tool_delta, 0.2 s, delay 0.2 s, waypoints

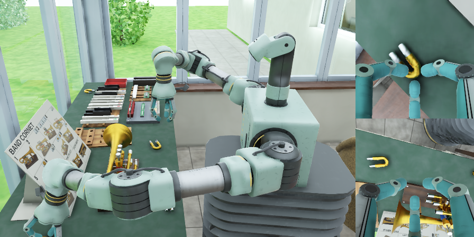R -51 516 1113, 0 100 0, -22 0 -97, 31, tips 0 -24 147, 21 12 147, -20 12 147. L -395 722 675, -31 95 -9, 21 16 97, 24, tips 0 20 133, 17 -10 132, -17 -10 133. Base. Camera 735, 0 43 90, 100 0 0

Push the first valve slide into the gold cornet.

R500500500499499501501t500499500i501500500m500500500 L497502509500500500489t500493500i495503500m506504500 B500500500
